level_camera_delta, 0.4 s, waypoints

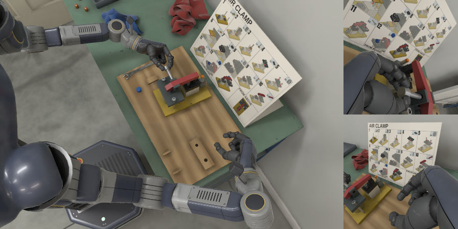R 133 790 231, -56 64 52, 68 0 73, 11, tips 16 29 124, 15 66 125, 6 44 74, -10 40 66, -21 39 60. L -40 916 561, 42 12 -90, -86 -25 -44, 11, tips 14 -33 124, 23 -58 125, 6 -60 125, -10 -43 56, -22 -42 51. Base. Camera 1049, -2 93 37, 100 2 0

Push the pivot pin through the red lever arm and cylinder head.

R500500499500500500499t500500500i499500500m500500500r500500500l500500499 L498500503500500500489t502480493i498510496m499510496r500500500l500500500 B500500500
